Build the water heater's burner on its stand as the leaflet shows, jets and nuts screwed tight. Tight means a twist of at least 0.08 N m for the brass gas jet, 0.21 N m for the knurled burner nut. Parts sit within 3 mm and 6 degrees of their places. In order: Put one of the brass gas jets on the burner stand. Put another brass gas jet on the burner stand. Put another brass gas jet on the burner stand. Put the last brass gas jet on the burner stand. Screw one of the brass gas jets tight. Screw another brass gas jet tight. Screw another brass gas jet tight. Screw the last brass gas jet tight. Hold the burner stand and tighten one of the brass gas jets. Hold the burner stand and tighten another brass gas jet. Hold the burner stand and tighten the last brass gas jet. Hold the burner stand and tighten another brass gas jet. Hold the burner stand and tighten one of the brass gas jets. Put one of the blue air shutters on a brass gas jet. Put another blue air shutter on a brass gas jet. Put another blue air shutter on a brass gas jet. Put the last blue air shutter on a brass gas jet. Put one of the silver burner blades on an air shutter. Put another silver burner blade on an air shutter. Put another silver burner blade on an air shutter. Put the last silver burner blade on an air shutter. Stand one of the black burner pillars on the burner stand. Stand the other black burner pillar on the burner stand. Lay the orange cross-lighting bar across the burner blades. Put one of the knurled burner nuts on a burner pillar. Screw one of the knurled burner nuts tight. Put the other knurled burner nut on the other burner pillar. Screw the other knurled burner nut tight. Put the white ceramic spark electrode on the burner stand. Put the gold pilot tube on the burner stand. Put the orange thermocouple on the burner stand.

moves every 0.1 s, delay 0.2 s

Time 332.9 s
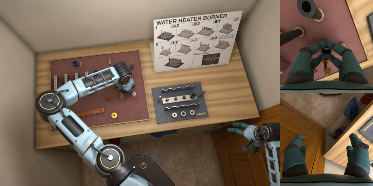C573 R614736270500600500431500573112t519434631i519566631m481566631r481434631e613692195 L482751334501600500588500453000t519506631i519493631m481494631r481507631e421678290

L568466489500525500500
L578480487500529500500
L583490485500530500500
L585493485500530500500
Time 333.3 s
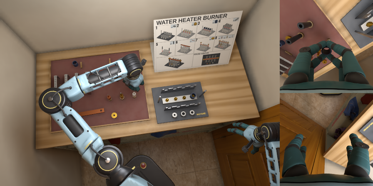C573 R614736270500600500432500573112t519434631i519566631m481566631r481434631e613692195 L498734332500600500577500436000t519506631i519493631m481494631r481507631e432679300

L585494485500531499500e573503532
L585494485500531499500e576500525
L584497485500531499500
L581504485500529499500
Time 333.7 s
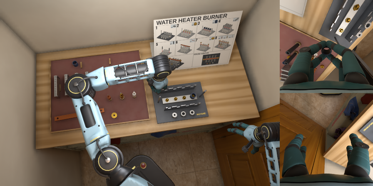C573 R615736270500600500432500573112t519434631i519566631m481566631r481434631e613692194 L522732329500600500554500416000t519506631i519493631m481494631r481507631e448681309

L568522487501525499500
L552540490501519499500
L531550494501512498500
L516548497
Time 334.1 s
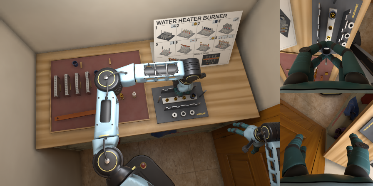C573 R615737270500600500432500573112t519434631i519566631m481566631r481434631e613692194 L551734325499600499521499402000t519506631i519493631m481494631r481507631e477683314

L505534499
hold
hold
hold
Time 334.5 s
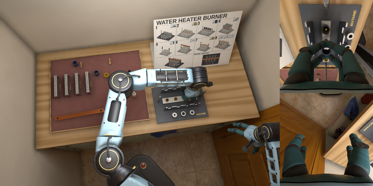C573 R615736270500600500431500573112t519434631i519566631m481566631r481434631e613692194 L557748324500600499514499401000t519506631i519493631m481494631r481507631e481688313

hold
L499509500501500501500
L499518500501500502500
L499524499
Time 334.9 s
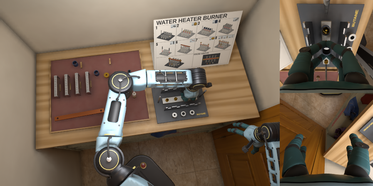C573 R615736270500600500432500573112t519434631i519566631m481566631r481434631e613692194 L557749324501600500514500401000t519506631i519493631m481494631r481507631e481688313

L499524499e506504499
L500516499e502503499
Le503499500
L500503499
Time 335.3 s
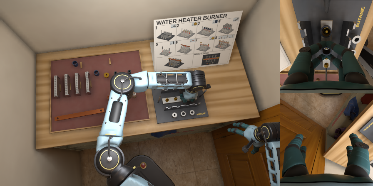C573 R615737270500600500432500573112t519434631i519566631m481566631r481434631e613692194 L556755324499600500514500401000t519506631i519493631m481494631r481507631e482690313

hold
hold
hold
Lt500497498i500507497m500505498r500495498
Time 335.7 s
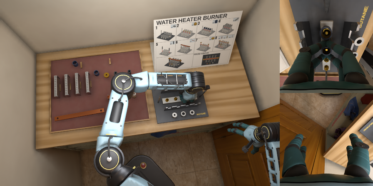C573 R615736270500600500432500573112t519434631i519566631m481566631r481434631e613692194 L557757324499600500514501401000t519506631i519494631m481494631r481507631e482690313

Lt500502499i500501498m500500499r500500499
Lt500507500i500494499m500494500r500506500
Lt500508500i500492500m500492500r500507500
Li500492501m500492501r500508501
Li500494501m500494501r500504501
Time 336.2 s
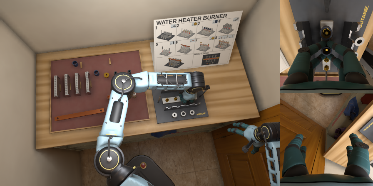C573 R615736270500600500431500573112t519434631i519566631m481566631r481434631e613692194 L556757324499600500514500401006t519512631i519490630m481490630r481511631e482690313

L499496499i500498500m500498500
L499489499
L499483499
L500482499
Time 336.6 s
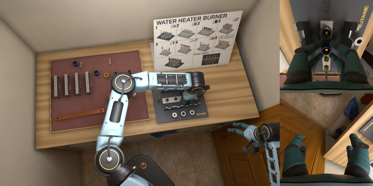C573 R615736270500600500431500573112t519434631i519566631m481566631r481434631e613692194 L556756324499600500514501401013t519515631i519485631m481485631r481515631e482689313

L500486499
L500491500
hold
hold
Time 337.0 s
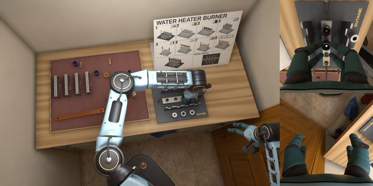C573 R615736270500600500432500573112t519434631i519566631m481566631r481434631e613692194 L556751324499600500514501401013t519515631i519485631m481485631r481515631e482688313

hold
hold
L493482501
L484466504
L464461510
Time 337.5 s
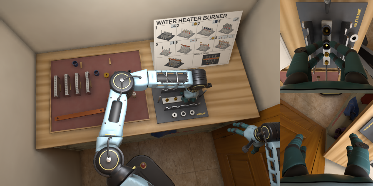C573 R615737270500600500432500573112t519434631i519566631m481566631r481434631e613692194 L556750324499600500514500401013t519515631i519485631m481485631r481515631e481687313

L444469517500499500500
L428482522
L421492525500498501500
L418498525499498501500
